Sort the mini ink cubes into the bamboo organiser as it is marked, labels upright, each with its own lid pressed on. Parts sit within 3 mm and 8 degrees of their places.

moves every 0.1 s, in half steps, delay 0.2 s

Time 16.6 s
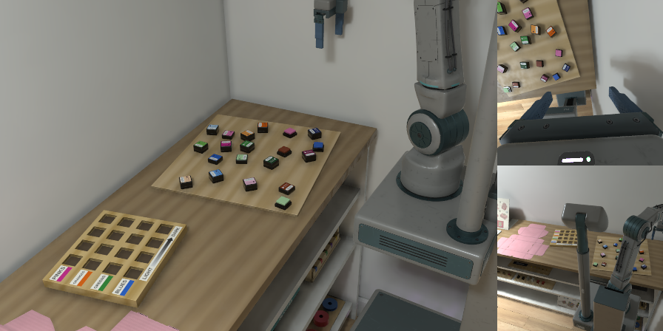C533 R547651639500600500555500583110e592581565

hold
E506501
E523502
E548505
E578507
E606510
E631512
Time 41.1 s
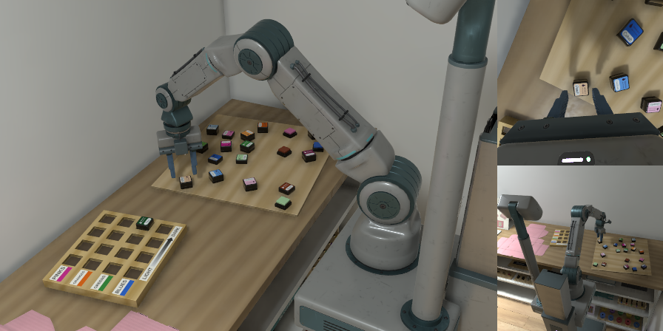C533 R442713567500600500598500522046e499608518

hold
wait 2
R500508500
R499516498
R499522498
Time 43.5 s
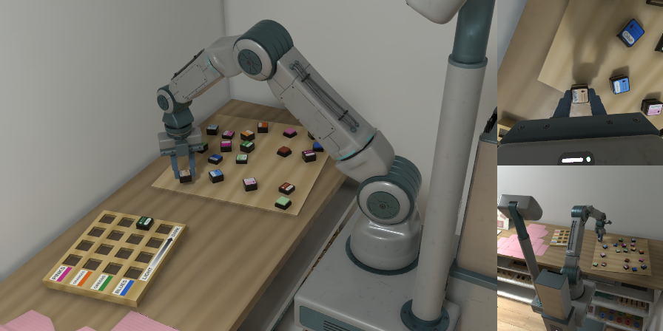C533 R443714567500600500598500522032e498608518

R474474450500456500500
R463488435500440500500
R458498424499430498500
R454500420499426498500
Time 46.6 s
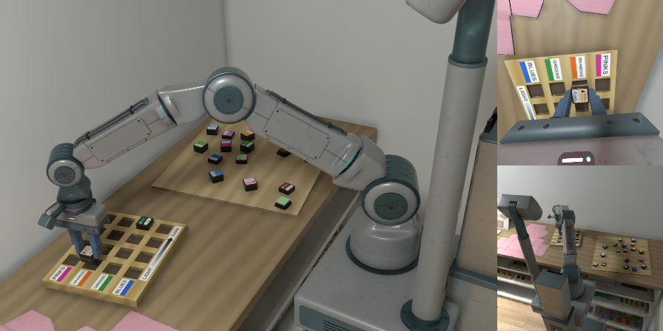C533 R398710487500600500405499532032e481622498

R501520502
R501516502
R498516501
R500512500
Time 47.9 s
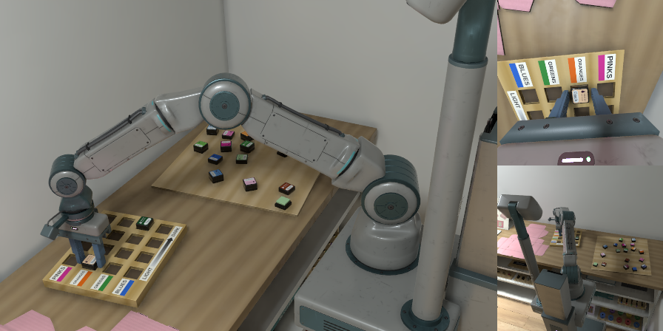C533 R398717487500600500405500532041e479625498

hold
R500486500
R503474501
R503462501
R504460505500504500500
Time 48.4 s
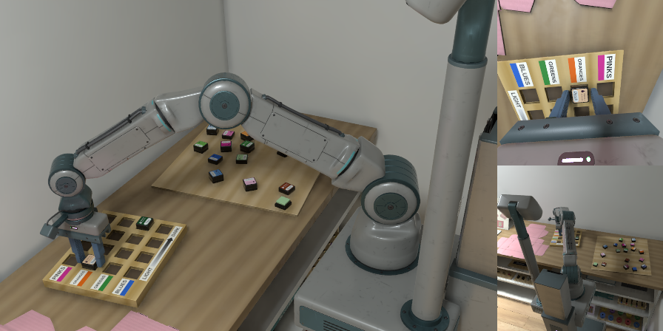C533 R398716487500600500405500532041e479625498

R512458517500514500500
R526464535500528500500
R545478559500546500500
R560490579500562500505
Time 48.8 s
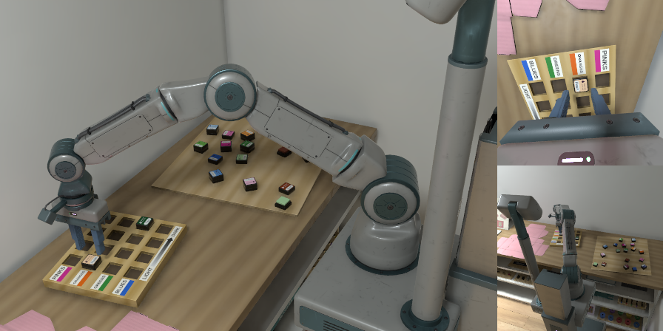C533 R400707489500600500407500538041e482621499

R568496591500572500500
R572498595500574500500
R572500595500576500500
R572500595500576500500
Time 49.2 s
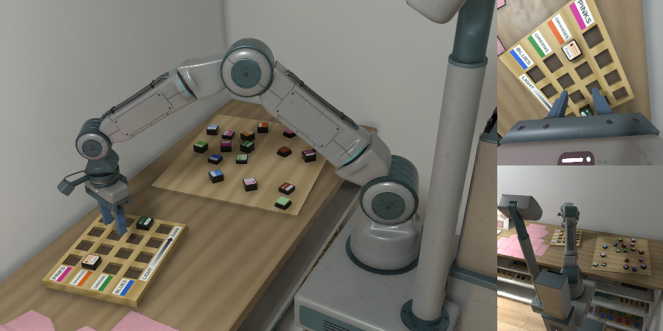C533 R412705505500600500433500574046e491610503

R572500595500576500500
R574500595500574500500
R574498595499574498500
R572498595499576498500
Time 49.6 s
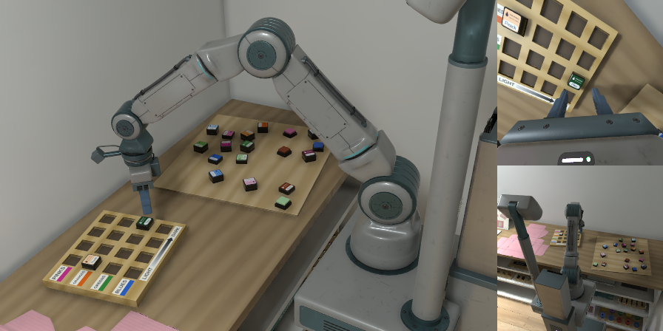C533 R425705523500600500475500597046e500603507

R572500595500576500500
R572502595500576500500
R574506595500574500500
R571514593500574500500
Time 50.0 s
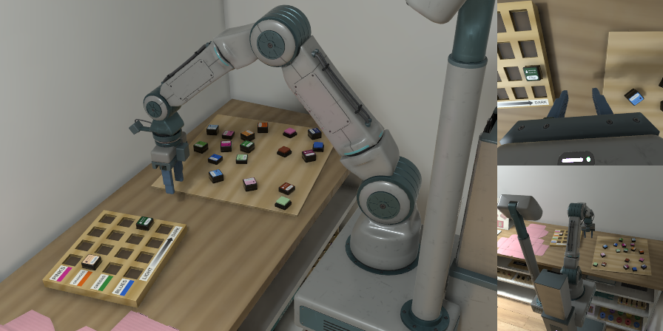C533 R442705545500600500536500593046e507598511

R570522592500574500500
R566528587500570500500
R554528568500554500500
R536526548500538500500
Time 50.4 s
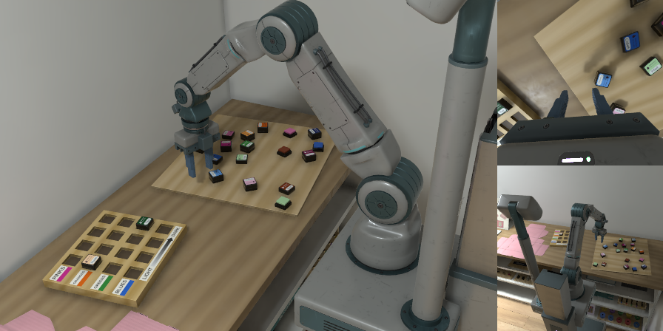C533 R456708564500600500579500562046e510598516

R519516524500520500500
R508510509
R501504502
hold
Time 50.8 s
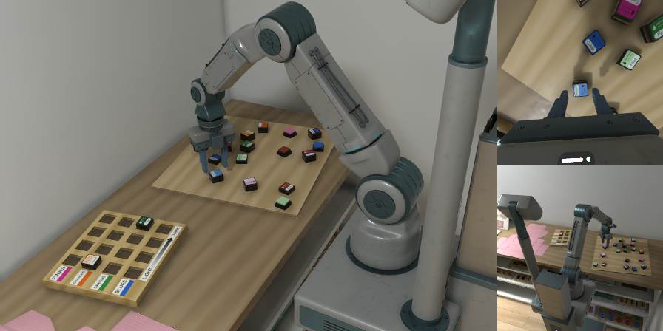C533 R463713573500600500591501541046e510600521

hold
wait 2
R500508500
R500516500
R500522500
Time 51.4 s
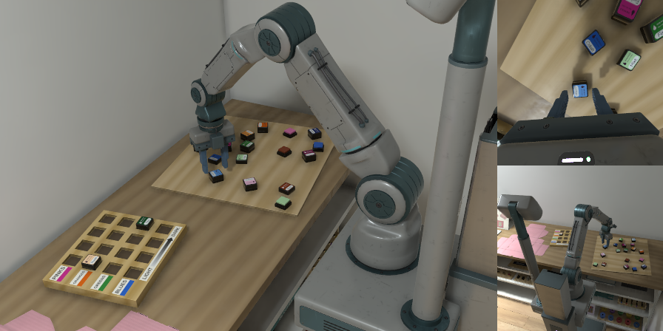C533 R463713573500600500591500541046e509601521

R498522501
R500518500
R501512502
R501504502502500499500
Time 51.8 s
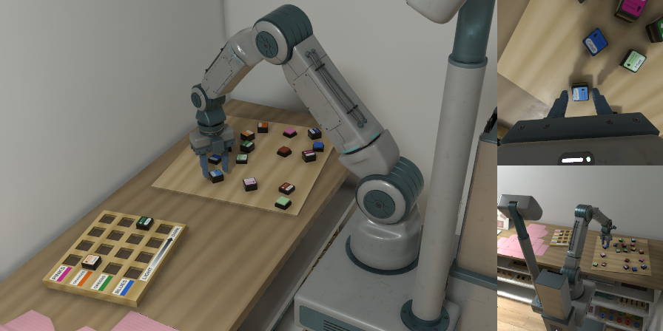C533 R463717573500600500591500541046e508602522

hold
hold
R500500500500500500474
hold
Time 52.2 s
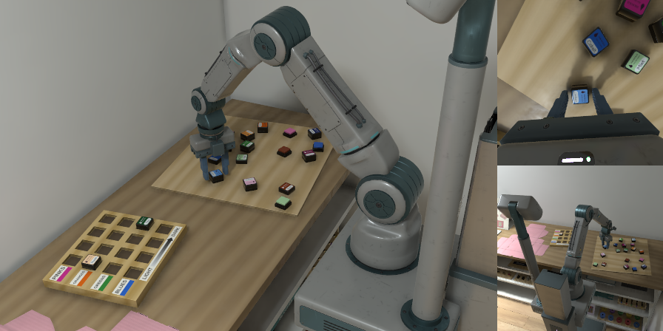C533 R463719573500600500591500541046e507603523

hold
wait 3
R500486500
R500472500
R499458498
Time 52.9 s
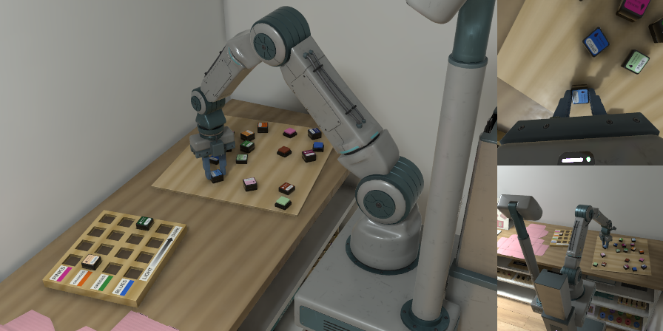C533 R463719573500600500591500541032e507603523

R500452496500498500500
R493452483500486500500
R486458467499472498500
R474474444499454498500
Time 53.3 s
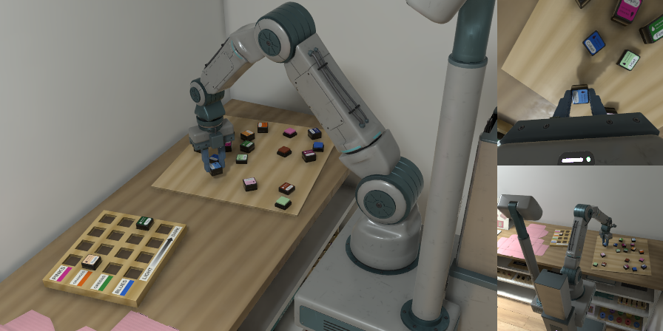C533 R463713573500600500591500542032e510600520

R467488425500438500500
R462498412500428500500
R461500410500426500500
R458500409498424501500
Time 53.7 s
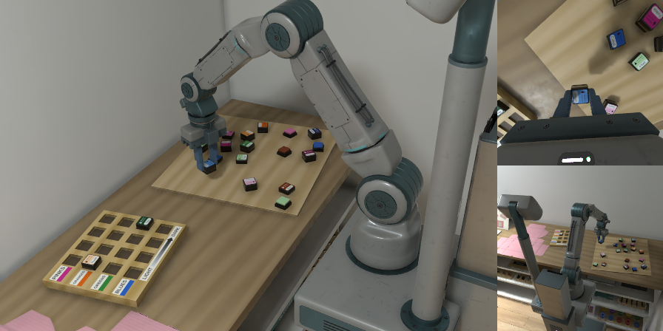C533 R458705562500600500574500567032e513596515

R458500409498424501500
R459500411500426500500
R458500409500426500500
R460500408500424500500
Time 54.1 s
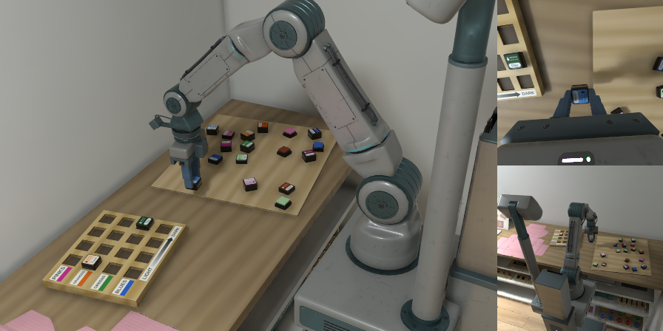C533 R450705544500600500528500596032e513594511

R460500408500424500500
R461500410500424500500
R459502411500426500500
R458504409500426500500
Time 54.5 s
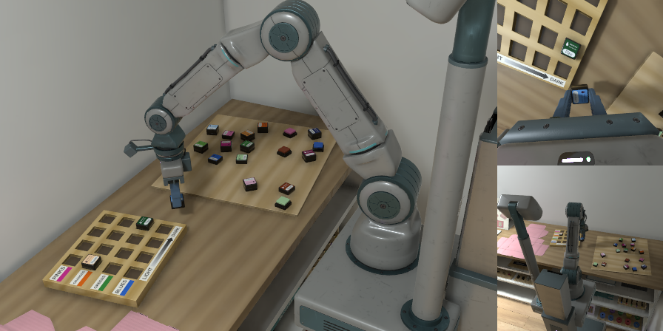C533 R441705525500600500474500597032e511595507

R460506408500426500500
R462512412500426500500
R462516418500430500500
R470518435498446501500
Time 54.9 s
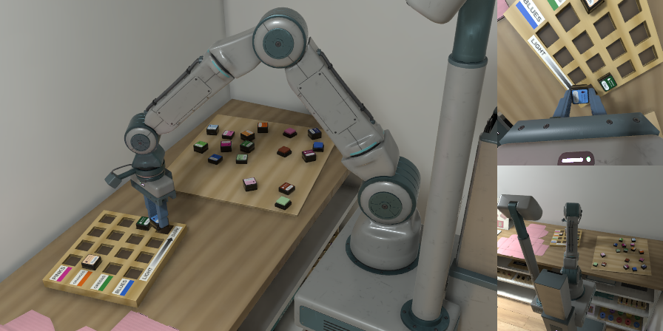C533 R433706506500600500428500569032e506597504

R480516454498462501500
R490510476500480500500
R496504491500492500500
hold
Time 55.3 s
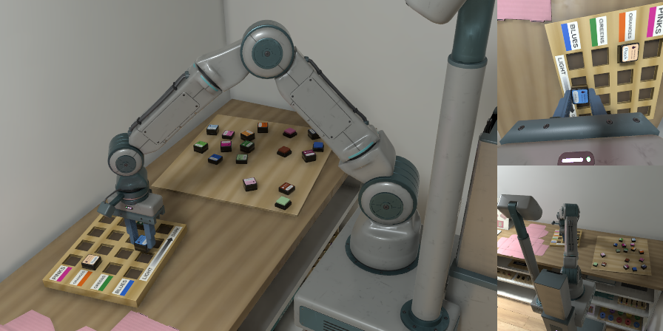C533 R427709493500600500407500538032e500602503

hold
hold
hold
R500500500
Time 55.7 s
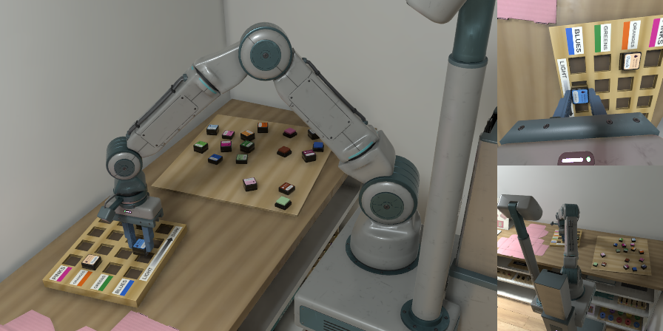C533 R426710491500600500405500532032e499602503

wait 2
R503508501500498500500
R503516501
R501522502
R500520500
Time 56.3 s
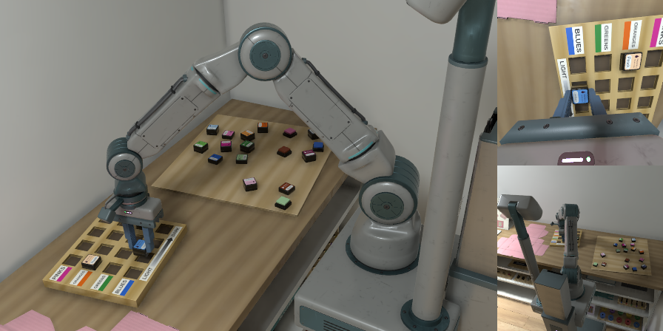C533 R427711491500600500405500531032e499603503

R500518500
R502514499
R500512500
R500510500
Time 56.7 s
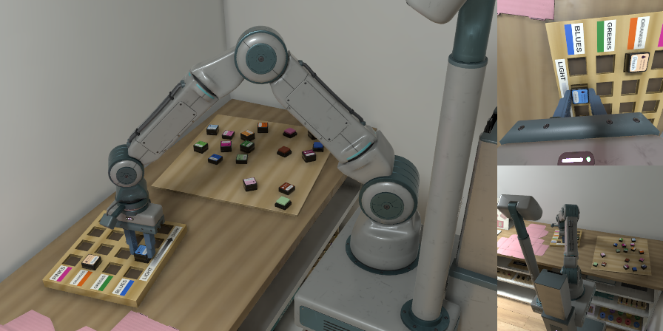C533 R427715491500600500405500531032e497604503

hold
hold
R501502502500500500510
R501502502500500500509
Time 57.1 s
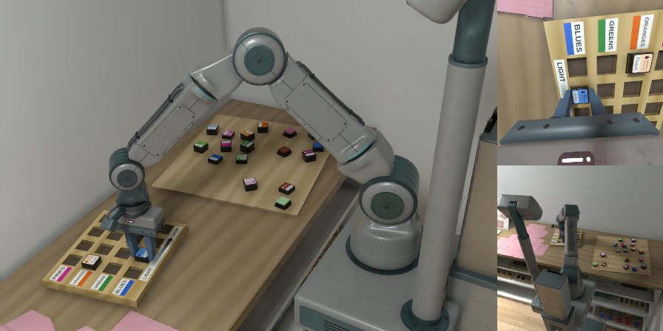C533 R427717491500600500405500531032e496605503

R500500500
hold
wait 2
R500488500
R501476502
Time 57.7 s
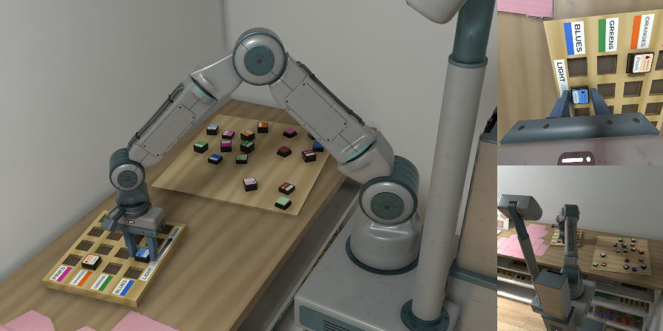C533 R427717491500600500405500531041e496605503

R501464502
R504460505
R516460517500506500500
R531464537500516500500e539470499
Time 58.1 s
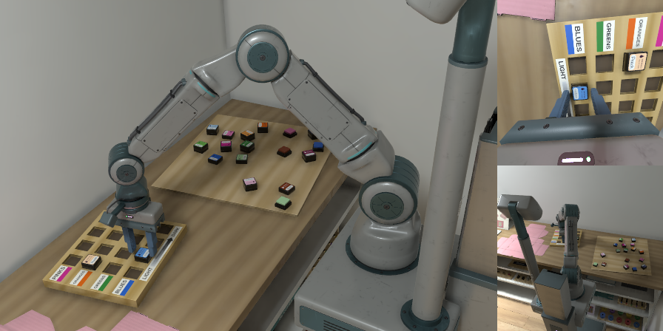C533 R427712491500600500405500531041e498603503

R554476564500526500500
R571490583500534500505
R582498598500540500500
R585498601499542498500
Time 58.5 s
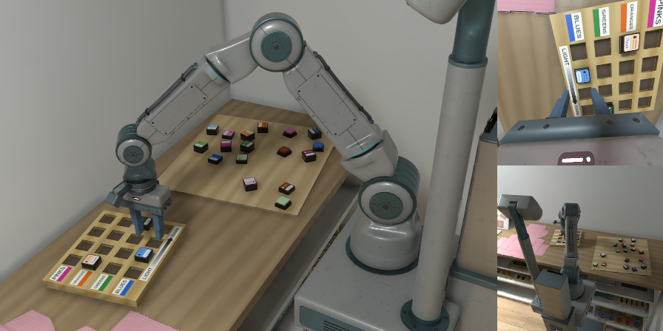C533 R431706496500600500408500538041e506597503

R585498601499542498500
R585500600502540499500
R585502600502540499500
R585502600500542500500
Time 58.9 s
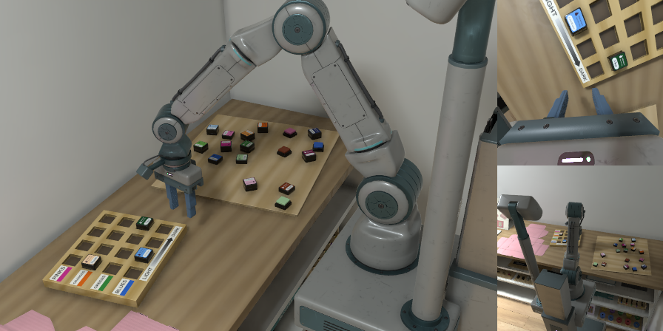C533 R450705518500600500424500565046e518591507

R586506602499542498500
R585512601499540498500
R582520598500540500500
R579528592502538499500
